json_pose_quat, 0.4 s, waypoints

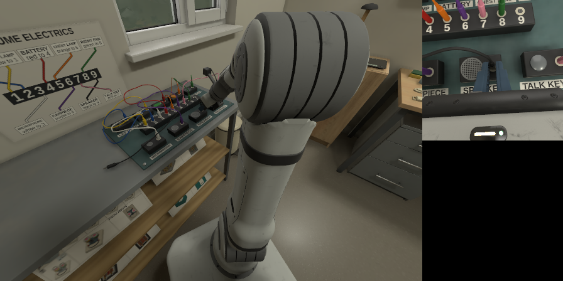R 549 -98 853, 58 26 -78, 41 -91 0, 10. Base. Camera -3 116 1244, 63 -29 -71, -42 -91 0
{"arm": {"position": [0.549, -0.098, 0.853], "rotation": [0.069, -0.921, -0.199, -0.328], "gripper": 0.010}, "base": [0.000, 0.000, 0.000]}

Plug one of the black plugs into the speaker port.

{"arm": {"position": [0.549, -0.098, 0.855], "rotation": [0.070, -0.919, -0.199, -0.333], "gripper": 0.030}}
